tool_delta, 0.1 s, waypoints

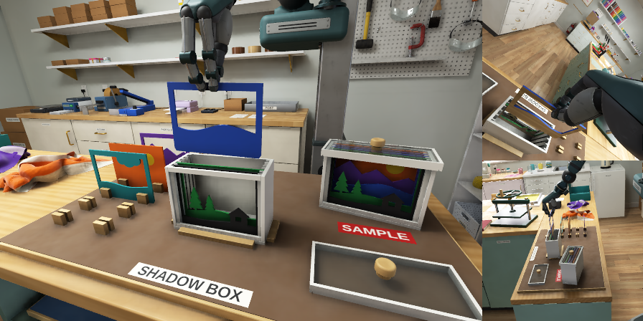R -44 5 351, -4 100 -5, -36 -6 -93, 0, tips 16 38 124, 22 51 126, 4 53 125. Base. Camera 263, -1 34 94, 100 3 0

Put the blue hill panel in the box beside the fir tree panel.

R502499507497502502501t502512496i499495497m500497499 B499500500
